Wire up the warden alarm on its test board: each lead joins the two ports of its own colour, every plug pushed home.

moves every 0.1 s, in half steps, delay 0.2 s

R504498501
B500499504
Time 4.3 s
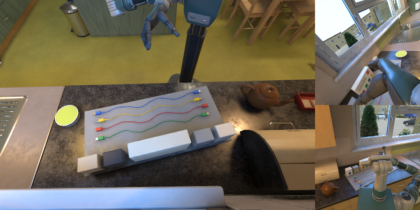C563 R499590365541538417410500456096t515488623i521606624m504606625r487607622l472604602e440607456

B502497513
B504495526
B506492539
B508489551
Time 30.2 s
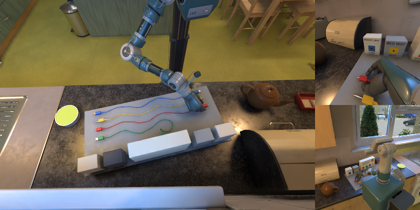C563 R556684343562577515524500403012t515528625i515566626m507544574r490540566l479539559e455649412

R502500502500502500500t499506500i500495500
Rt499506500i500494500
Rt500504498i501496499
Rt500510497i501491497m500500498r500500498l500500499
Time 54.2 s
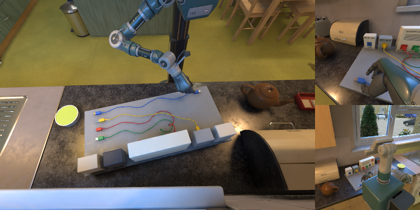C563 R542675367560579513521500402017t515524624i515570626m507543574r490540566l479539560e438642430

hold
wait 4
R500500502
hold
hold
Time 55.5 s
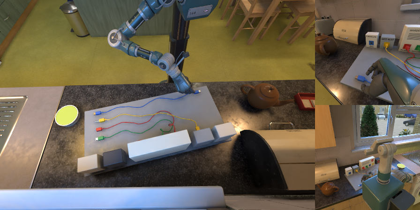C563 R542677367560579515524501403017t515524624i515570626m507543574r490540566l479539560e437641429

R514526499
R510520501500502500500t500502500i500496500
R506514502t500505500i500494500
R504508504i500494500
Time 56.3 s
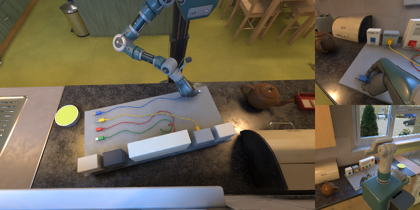C563 R546684366560579515523500403009t515529624i515563626m507543574r490540566l479539560e442647429

Rt500502500i500496499
Rt501507498i501491497m500500499r500500499l500500499
Rt501513496i502487495m500500497r500500497l501500497
R504494502500506500500t502515495i503486494
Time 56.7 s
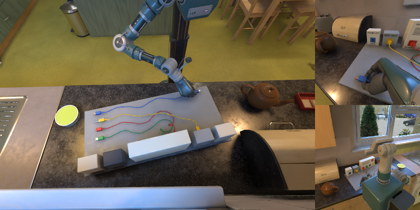C563 R546684366560579514523500403006t515530625i516559627m507543574r490540566l479539560e442647429

R504486500500516500500t502516495i503485494m500500497r500500497
R506476498498530500500m500500497r500500497l501500498
R511466491498544500500m500500497l500500498
R516458477500550502500m500500497r500500497l500500498
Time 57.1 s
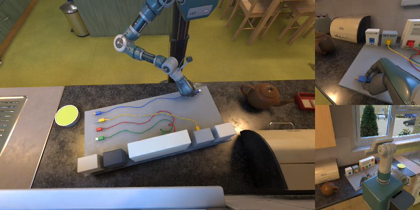C563 R546683366561579511518500402004t515532624i517558625m507543571r490540563l479539557e443649431

R521456463500552502500m500500497r500501497l500500498e587562492
R525460452500552500500
R530470446500552500500m500500497r500501498l500501498
R532480444500552500500
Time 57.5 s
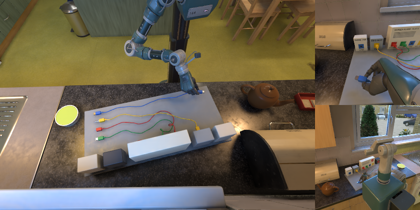C563 R549675360561579490484500401004t515532624i517558626m507543567r490540559l479539554e458662434

R534488442498552500500
R534496440500550502500m500501498r500501499l500501499e611516462
R534502440500550502500e596498446
R532506440500552500500e584486442
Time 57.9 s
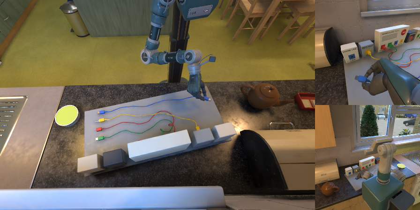C563 R555670347553578468448500415004t515532624i517558626m507543565r490541557l479540552e483672428

R532510442500552500500m500501499r499501499l500501499e590482450
R530514448500550500500e595480462
R527516456500550500500e592478472
R520516467500544500500e578476475
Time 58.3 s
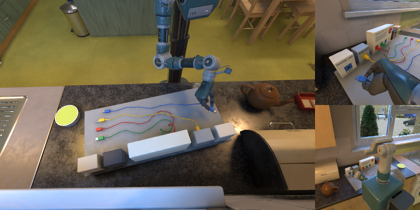C563 R561672333537579451420501440005t515532624i517558626m507545563r490542557l478541552e503670417

R516514475500536500500e554474472
R509510485500526502500e530476472
R505506492500516502500t503515496r500501500e515482479
R502502498e507492490
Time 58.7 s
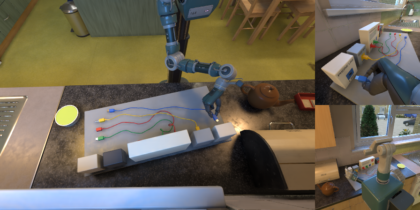C563 R565675325520579442405500469005t515532624i517558626m507545562r490542556l478542551e519665411

Re502498496
hold
hold
hold
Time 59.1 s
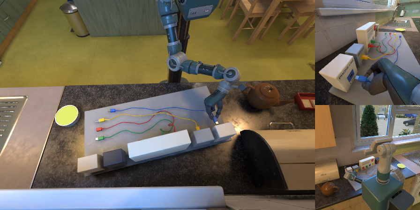C563 R565676323515579441403500475005t515532624i517558626m507545562r490543556l478542551e521663408

R502500502
R502500498500502498500
R505498492502506496500e507486484
R507496488502506496500e506480476
R505498484e502482476
R503500488t503516495i501485495e499486480
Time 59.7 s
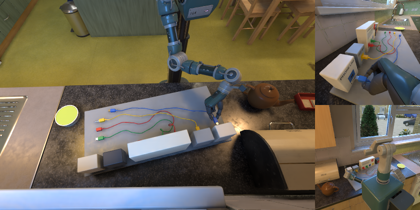C563 R566676322515579441402502478005t515532624i517558626m507545562r490543556l478542551e522662407

R503498490e497488482
R504498494e497488482
R504498496e497488484
R504498494500500500500e499488486
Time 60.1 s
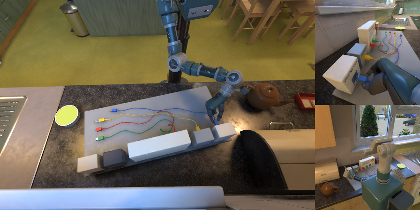C563 R566676319514580441402502479005t516532624i516559626m507545562r490543556l478542551e521659403

R503500492500502500500
R503498492
R505498492
hold
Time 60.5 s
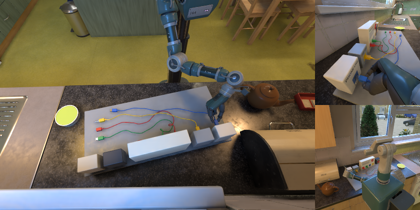C563 R567676319514580441402502480005t515532624i516559626m507545562r490543556l478542551e521657401

hold
R500498500
hold
hold
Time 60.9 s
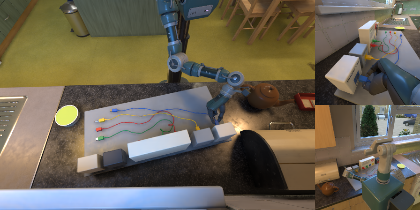C563 R567676318514580441402502480005t514532624i516559626m507545562r490543556l478542551e521656400

Rt506518494i503481493m500500501
R502496498500502498500t507528488i506471486l501499501
R502496494t508533485i507467483l501500500
R505498490500502498500t507533485i507467483
R507500488500504498500
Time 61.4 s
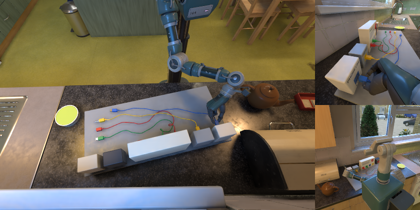C563 R567676318514580441402503480004t514533624i516559626m507545563r490543556l478542551e522656400

R507500488500504498500e505486486
R507498486498502496500e501484482
R507500482500502496500e503484482
R511500483500504496500e507482482
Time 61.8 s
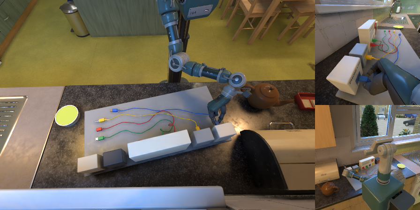C563 R567676316514580442402504483003t513534624i516559626m507545563r490543556l478542551e523655399

R511500481t506531486i507465482m500500499e507482484
R509500487498502498500e505488490
R509502489498500498500
hold
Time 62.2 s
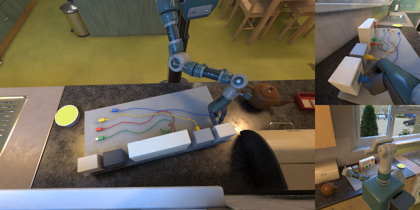C563 R568675315513580442401506486003t511535623i516559626m507545563r490543556l478542551e523652396

hold
R502502494498494504500
R500502502498488506500
R498502506498488506500
R495502510498492506500t504524491i505473488
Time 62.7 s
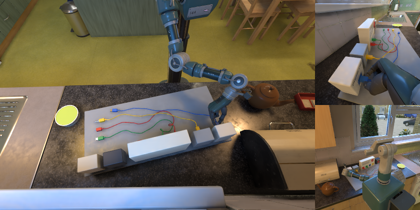C563 R568675315513580441401506485003t511535623i516559626m507545562r490543556l478542551e523652396

R497500512t500509497i501490497
R497500512t498500500i499501500
R499500510t498500499i500502500
R500500506t498500499i500502500
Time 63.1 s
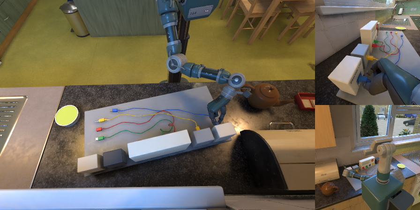C563 R567676315514580441402502479004t514533624i516559626m507545562r490543556l478542551e520653397

Rt499499499i500502500
Rt500496500i499507500m500500502r500499501l500499501
Rt501491500i499509499r500500503l500500503
Rt502492500m500499507r500498506l500499504
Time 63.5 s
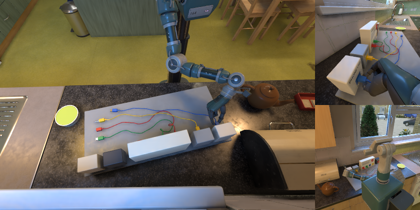C563 R567676316514580441402502479008t512530624i516562626m507545562r490543556l478542551e519654397

Rt502497500i500503499m500497506r500499503l501497504
Rt501501501m499499508r500497504l501498505
R502498504t501502501m499499504r500498504
R502494506
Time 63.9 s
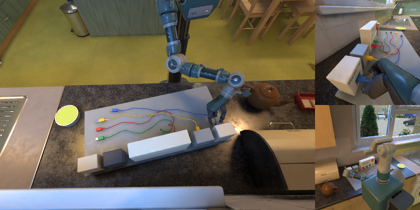C563 R567676316514580441402502479019t514522624i515570625m507544568r490541561l478540555e519654397

R499488510500498500500i500499500m500501502r500500502l500500502
R493476516504494506500m500501502r500501501
R487466521507486515500r500501501
R477460520514474525500
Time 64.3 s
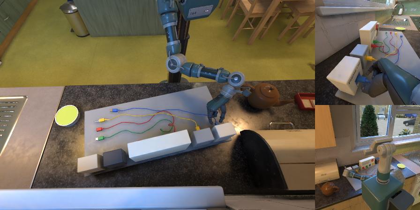C563 R567674317514580442402501478017t515524625i515570625m506543573r490539565l479539559e518654397

R467462518522464536500
R459466513525458542500e442474468
R455472509525456542500e436470468
R452476505525456542500
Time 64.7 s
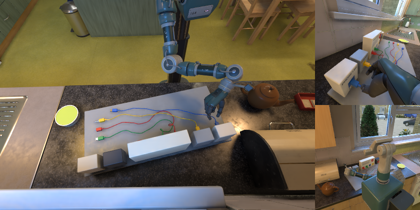C563 R560666321508589455411486457017t515524625i515570625m506543574r490540566l478539560e508651392

R450482505525456542500
R450486503525456542500
R450490501525458544500
R448492498525458544500
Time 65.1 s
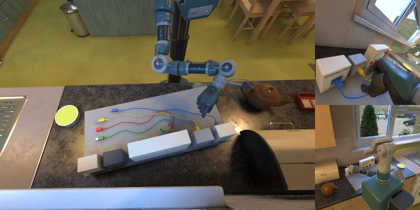C563 R550662322493595470433474431017t515524625i515570625m506543574r490540566l478539560e497646388

R448494498525456542500
R448496498525456540500
R450496499525458542500e442460494
R454498501525458542500
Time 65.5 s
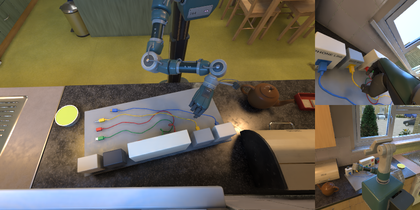C563 R538661322471594483468473409017t515524625i515570625m506543574r490540566l478539560e485640386

R458498503523458540500
R466498504522462536500
R474494504518468529500
R484496505513478521500
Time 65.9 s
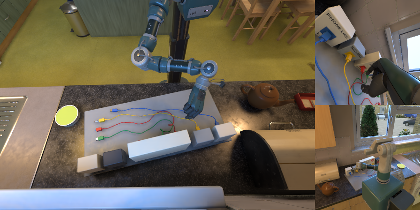C563 R526660322448584486505487401017t515524625i515570625m506543574r490540566l478539560e474632385

R490498503507488513500
R498498504504494506500
R500498502
hold
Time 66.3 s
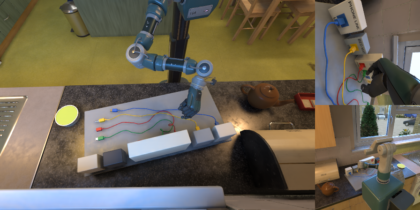C563 R521659322437576485523500403017t515524625i515570625m506543574r490540566l478539560e469628385

hold
hold
B500499500
B500494500
B499487500
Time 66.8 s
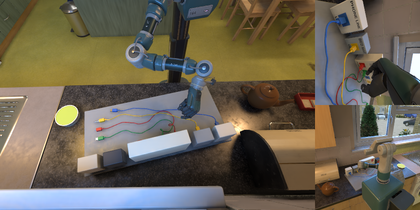C563 R521659322437576484524500403017t515524625i515570625m506543574r490540566l478539560e469628385

B498480500
B498474499
B498468499
B498463500
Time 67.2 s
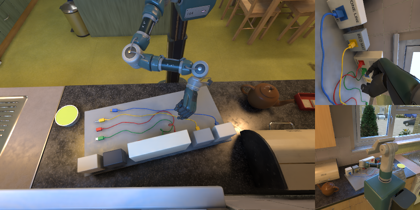C563 R514659321437576484524500403017t515524625i515570625m506543574r490540566l478539560e461628384

B497459500
B497455500
R502498504 B497452500
B497449500
